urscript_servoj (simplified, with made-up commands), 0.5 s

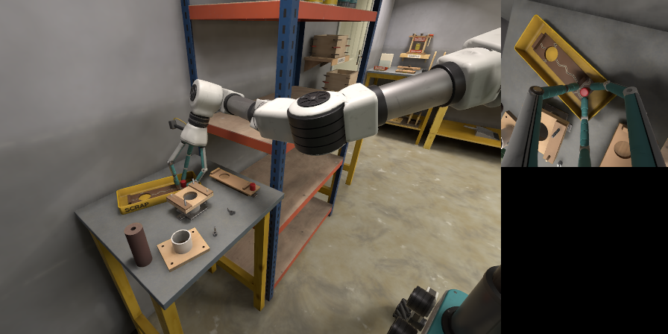R joints 76 30 99 69 128 83 -104, 469 -828 27, 32 -11 -94, -95 -3 -32, 26, tips 0 -19 200, 17 10 199, -17 10 199. Torso joints 258. Base. Camera 724 -187 476, -56 -65 -51, -76 65 0
servoj([1.3257, 0.5279, 1.7240, 1.2007, 2.2318, 1.4413, -1.8097])
rq_move(217)
set_thumb([0.000, -0.019, 0.200])
set_index([0.017, 0.010, 0.199])
set_middle([-0.017, 0.010, 0.199])
set_torso([0.258])
set_base([0.000, 0.000, 0.0000])

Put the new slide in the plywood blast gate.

servoj([1.4158, 0.4778, 1.6039, 1.3590, 2.1782, 1.5547, -1.8108])
rq_move(213)
set_thumb([0.000, -0.021, 0.200])
set_index([0.019, 0.010, 0.200])
set_middle([-0.018, 0.011, 0.199])
set_base([0.000, 0.000, -0.0001])
